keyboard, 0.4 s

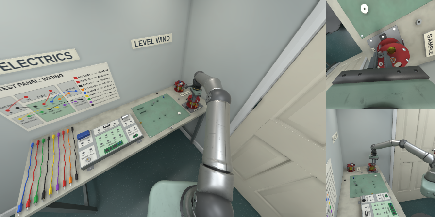R 260 618 713, 0 100 0, -21 0 98, 15. Head 2 45. Camera 719, 0 71 70, 100 0 0

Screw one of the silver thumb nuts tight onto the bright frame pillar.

> e48 x15
